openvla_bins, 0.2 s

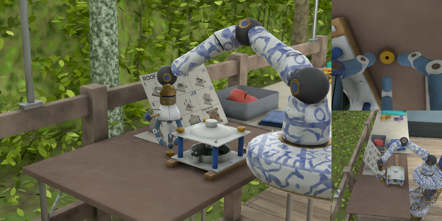R 15 119 1809, 4 97 24, -8 -24 97, 40, tips 0 -28 147, 24 14 146, -24 14 147. Base. Camera 665, 0 -96 -27

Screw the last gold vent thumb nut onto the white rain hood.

129 137 130 128 128 128 72 128 128 128 128 128 128 128 128 128 128 128 128
